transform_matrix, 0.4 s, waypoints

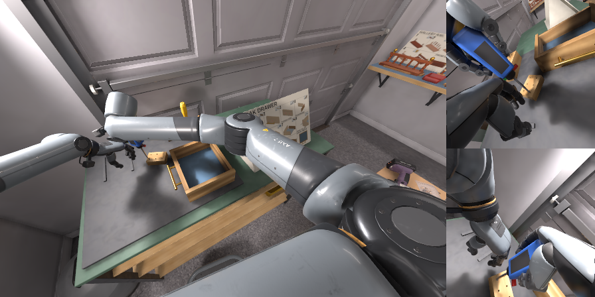R 659 187 202, 4 -1 -100, 88 48 3, 34, tips -1 21 121, 25 66 124, 6 77 124, -14 68 121. L 638 250 104, 1 0 -100, -64 76 -1, 38, tips 17 -20 124, 26 -74 125, 6 -74 125, -15 -74 121. Base. Camera 123 -26 635, 62 -22 -75, -33 -94 0
right matrix: -0.475 0.879 0.041 0.659 0.879 0.476 -0.011 0.187 -0.029 0.031 -0.999 0.202; gripper: 0.034; thumb: -0.001 0.021 0.121; index: 0.025 0.066 0.124; middle: 0.006 0.077 0.124; ring: -0.014 0.068 0.121
left matrix: -0.765 -0.644 0.014 0.638 -0.644 0.765 -0.001 0.250 -0.010 -0.010 -1.000 0.104; gripper: 0.038; thumb: 0.017 -0.020 0.124; index: 0.026 -0.074 0.125; middle: 0.006 -0.074 0.125; ring: -0.015 -0.074 0.121
base: 0.000 0.000 0.000

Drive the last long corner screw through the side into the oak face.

right matrix: -0.474 0.880 0.038 0.660 0.880 0.475 -0.012 0.187 -0.028 0.027 -0.999 0.200; gripper: 0.019; thumb: 0.015 0.066 0.104; index: 0.023 0.044 0.115; middle: 0.006 0.062 0.120; ring: -0.013 0.062 0.119
left matrix: -0.765 -0.644 0.013 0.639 -0.644 0.765 -0.001 0.250 -0.010 -0.009 -1.000 0.103; thumb: 0.017 -0.019 0.124; index: 0.025 -0.073 0.124; middle: 0.006 -0.075 0.125; ring: -0.015 -0.075 0.121
